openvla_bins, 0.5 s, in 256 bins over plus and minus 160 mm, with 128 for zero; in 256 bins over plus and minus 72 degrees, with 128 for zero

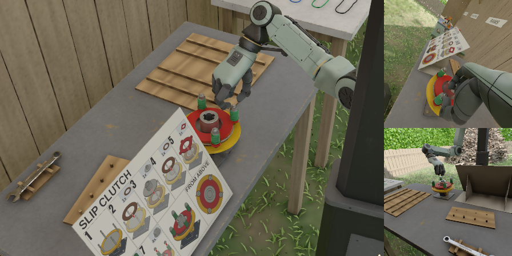R 116 -68 1496, 1 75 66, -79 42 -45, 13, tips 22 34 128, 23 79 131, 8 52 89, -13 48 80. Base. Camera 1149, -6 -72 -69

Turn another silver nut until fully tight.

129 139 137 128 130 130 18 128 131 128 128 124 128 128 128 128 128 128 128 128 128 128
